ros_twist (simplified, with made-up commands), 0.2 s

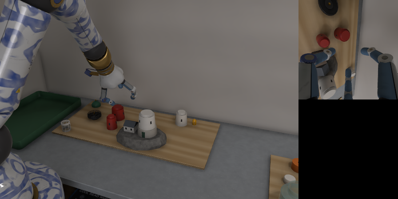R 573 -51 135, 53 -4 -85, 72 -51 47, 73, tips 0 -45 146, 38 22 147, -38 22 146. Base. Camera -252 -512 571, 83 35 -44, 38 -92 -2

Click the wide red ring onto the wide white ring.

twist: {linear: {x: 0.102, y: 0.121, z: -0.074}, angular: {x: 0.12, y: 0.36, z: 0.01}}
gripper: {position: 0.073}
thumb: {thumb_x: 0.000, thumb_y: 0.000, thumb_z: 0.000}
index: {index_x: 0.000, index_y: 0.000, index_z: 0.000}
middle: {middle_x: 0.000, middle_y: 0.000, middle_z: 0.000}
cmd_vel: {linear: {x: 0.000, y: 0.000}, angular: {z: 0.00}}
